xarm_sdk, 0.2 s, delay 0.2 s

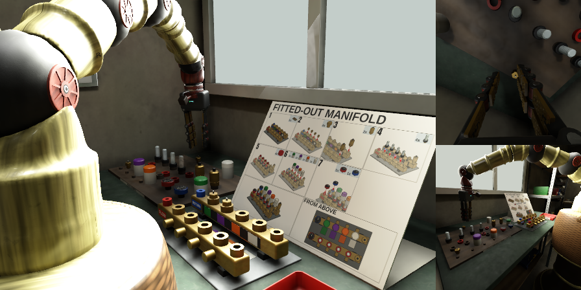R 471 728 948, 7 7 -99, -74 67 0, 34. Base. Camera 104 -442 1215, 34 91 -22, 93 -36 -3
arm.set_servo_cartesian([471.1, 727.6, 948.1, -179.7, 5.9, -132.4])
arm.set_gripper_position(219)
base.move(0.0, 0.0, 0.0)

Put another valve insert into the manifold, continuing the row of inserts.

arm.set_servo_cartesian([477.7, 758.4, 922.7, -180.0, 6.9, -130.2])
base.move(-0.1, 0.1, 0.0)
